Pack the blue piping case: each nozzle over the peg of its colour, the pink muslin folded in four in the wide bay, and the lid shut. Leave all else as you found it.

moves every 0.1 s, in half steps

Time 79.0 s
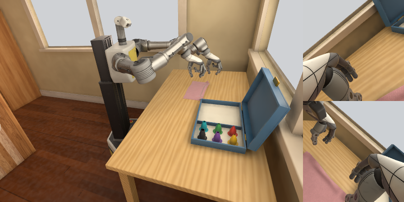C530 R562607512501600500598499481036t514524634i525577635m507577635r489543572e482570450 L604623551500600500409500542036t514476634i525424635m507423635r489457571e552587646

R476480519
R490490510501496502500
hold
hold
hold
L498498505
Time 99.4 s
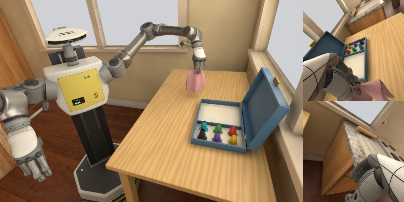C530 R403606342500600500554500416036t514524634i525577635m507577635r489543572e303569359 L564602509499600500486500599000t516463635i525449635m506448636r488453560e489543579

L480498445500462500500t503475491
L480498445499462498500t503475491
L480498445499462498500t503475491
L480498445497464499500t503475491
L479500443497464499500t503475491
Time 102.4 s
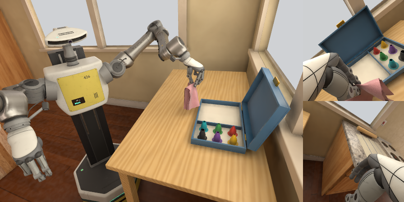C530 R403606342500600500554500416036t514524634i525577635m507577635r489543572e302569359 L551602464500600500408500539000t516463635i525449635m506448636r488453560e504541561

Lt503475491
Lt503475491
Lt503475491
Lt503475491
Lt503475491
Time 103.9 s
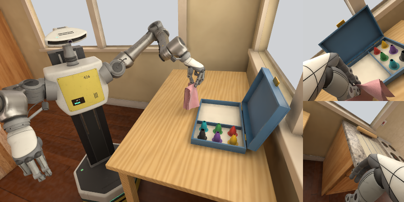C530 R402606342501600500554500416036t514524634i525577635m507577635r489543572e302569359 L552602463500600500407500538000t516463635i525449635m506448636r488453560e505542561

L542530482498498501500t503475491
L558538476t503475491
L561542474499496498500t503475491
L561546474t503475491
L558550476t503475491
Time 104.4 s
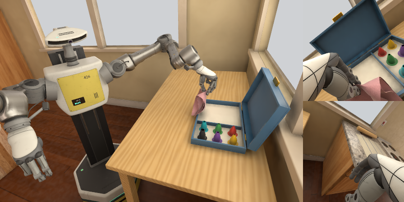C530 R403606342500600500554500416036t514524634i525577635m507577635r489543572e302569359 L568614457499600500407499536000t516463635i525449635m506448636r488453560e518562554

L557552479t503475491
L557550479t503475491
L558550476t503475491
L556552477t503475491
L556552477t503475491
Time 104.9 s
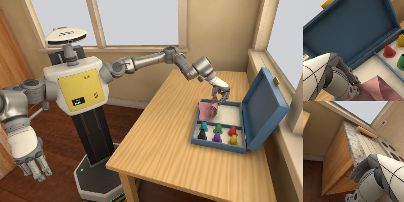C530 R403606342500600500554500416036t514524634i525577635m507577635r489543572e302569359 L583628451499600500407499536000t516463635i525449635m506448636r488453560e525580545

L554550478t503475491
L550546480t503475491
L542540482t503475491
L534532487t503475491
L522518490t503475491
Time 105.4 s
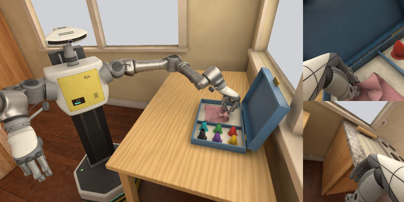C530 R403606342500600500554500416036t514524634i525577635m507577635r489543572e302569359 L595640446499600500407499536000t516463635i525449635m506448636r488453560e528592535

L510504497t503475491
L500498500t503475491
Lt503475491
Lt503475491
L500498500t502478492i498507497m500507495r500501501
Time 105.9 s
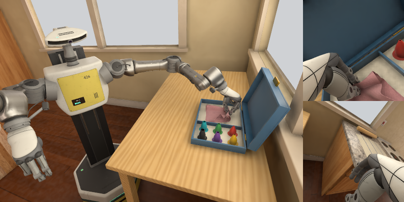C530 R403606342500600500554500416036t514524634i525577635m507577635r489543572e302569359 L596640446500600500407500536000t516463635i525448635m506448636r488453560e528593534

L504498498t501492496i500494500m501495498r501502505
L507496496t499507499i501481501m501481500r501503508
L509494495t498514500i502478500m501480500r500500507
L511492494t497516501i500481500m500481501r500501506
L512488496t499508500m500491500r500501504
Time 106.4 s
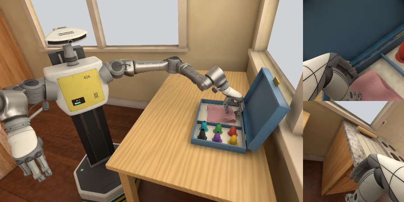C530 R403606342501600500554500416036t514524634i525577635m507577635r489543572e302569359 L599639445500600500407500536030t514475634i527424635m506431633r489456570e529594531

L513482495i499497500m500489502
L515478494m500491502
L509468495
L498456501m501494501
L487434505m500501500
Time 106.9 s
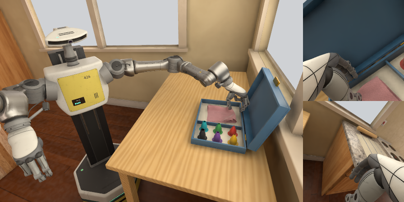C530 R403606342500600500554500416036t514524634i525577635m507577635r489543572e302569359 L601631444500600500407500536038t514475634i526423635m507420636r489457571e529592529

L480414506m500503500
L478402501502504499500e503458494
Re504504498 L478400489500510500500e504458482
L482398483500514500500
L482398480501516502500
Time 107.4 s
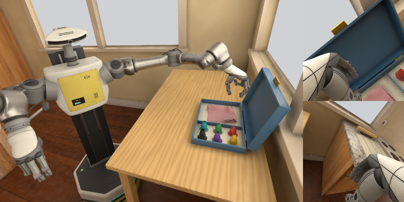C530 R403606342500600500554500416036t514524634i525577635m507577635r489543572e302569359 L596606441500600500410500543036t514475634i526423635m507423636r489457571e530582528

L482398480501514502500
L482398478500514500500
L482400480500514500500
L482404480500514500500
L484420483500512500500
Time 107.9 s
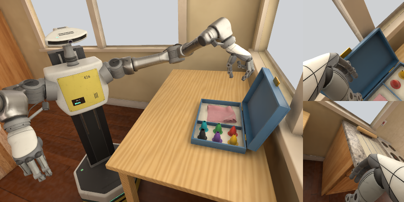C530 R403606342500600500554500416036t514524634i525577635m507577635r489543572e302569359 L592580436500600500416500554036t514475634i526423635m507423636r489457571e530573517

L487442489499508498500
L493466495499504498500
L496484500
hold
L498498501500500500500
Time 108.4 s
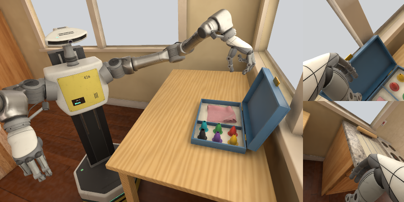C530 R403606342500600500554500416036t514524634i525577635m507577635r489543572e302569359 L591574434500600500418500557036t514475634i526423635m507423636r489457571e530570514

hold
hold
L514494488497502495500t499504500i500496500m500496500
L534488475493504490500t499507500i500493500m500493500
L555484459490506485500t498510500i500490500m500490500
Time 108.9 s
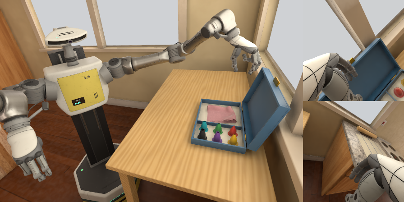C530 R403606342500600500554500416036t514524634i525577635m507577635r489543572e302569359 L597573431504600497419505558046t514480634i526418636m507418636r489457571e530570510

L569482450485508481500t498510500i500490500m500490500
L577482445483508477500e494492433
L577486448484508479500
L560492464490506485500
L541502478495502491500
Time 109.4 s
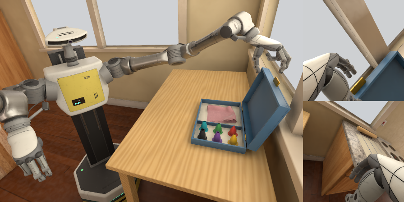C530 R403606342500600500554500416036t514524634i525577635m507577635r489543572e302569359 L616570418517597485425522562063t512489634i526410635m507410636r489457571e528567492

L531506486
L530510484
L526512486e463454413
L511528494e493504474
L497544504
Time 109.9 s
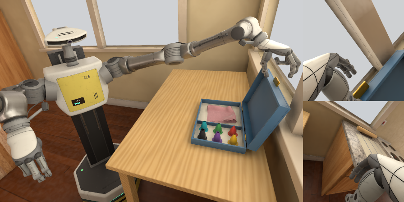C530 R402606342501600500554500416036t514524634i525577635m507577635r489543572e302569359 L622576414518597485425523562063t512489634i526410635m507410636r489457571e523561479

L494556510
L491546509
L489528506
hold
hold
